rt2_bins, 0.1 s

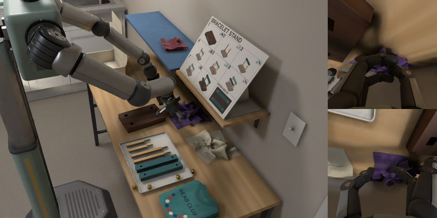R 650 -75 70, 37 10 -92, -28 96 -1, 37, tips 0 -28 145, 23 98 133, 0 27 147, -23 98 133. L 674 74 39, 37 -38 -85, 73 69 1, 1, tips 0 9 144, 23 18 115, 0 -10 146, -23 18 115. Base. Camera 52 -1204 1113, 33 72 -61, 92 -39 3

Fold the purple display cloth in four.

0 128 130 126 128 129 117 180 128 128 128 128 128 128 128 128 128 128 128 128 128 128 128 128 128 128 255 128 128 128 128 128 128 128 128 128 128 128 128 128 128 128
